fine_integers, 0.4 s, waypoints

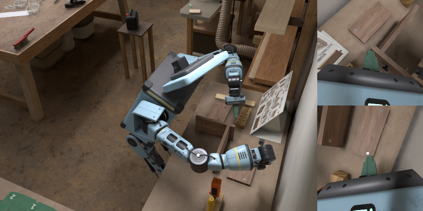R 615 -164 958, -20 32 -92, 85 52 0, 0. L 425 148 960, 30 -49 -82, -86 -52 -1, 0. Base. Camera 671 -1236 2312, -36 64 -68, 89 45 -5
61475,-16358,95751,-13597,-24351,-2696,0,42459,14811,96031,23912,-13541,7560,0,0,0,0

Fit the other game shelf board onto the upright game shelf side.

56360,-20611,96626,-12219,-23826,1493,0,43810,14639,95120,25902,-8514,6195,0,-6,1,-1
